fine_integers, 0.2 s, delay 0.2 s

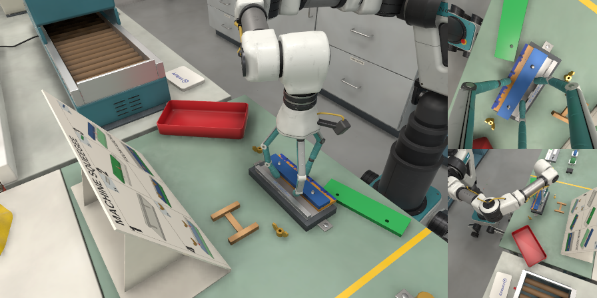R 606 -45 891, -1 0 -100, 99 -12 -1, 60, tips 0 -36 199, 32 18 199, -31 18 199. Camera 1008 277 1427, -43 -62 -66, -78 62 -7
60570,-4480,89101,-23507,-20741,27,5955,0,-3609,19898,3164,1779,19919,-3132,1801,19933

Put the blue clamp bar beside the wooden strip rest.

60598,-4499,89151,-23518,-20770,4,5117,0,-3004,19966,2614,1529,19919,-2582,1551,19933
